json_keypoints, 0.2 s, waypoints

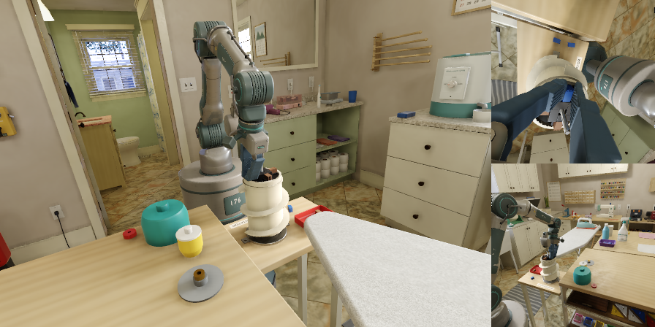R 458 -182 215, -29 9 -95, -91 30 30, 12. Camera 947 -611 481, -71 62 -34, 68 73 -9
{"arm": {"points": [491.9, -193.1, 329.4, 472.3, -187.0, 210.1, 443.1, -177.4, 219.8]}}

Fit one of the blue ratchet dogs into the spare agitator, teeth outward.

{"arm": {"points": [491.7, -192.6, 329.5, 478.8, -188.7, 208.0, 436.0, -174.7, 222.1]}}
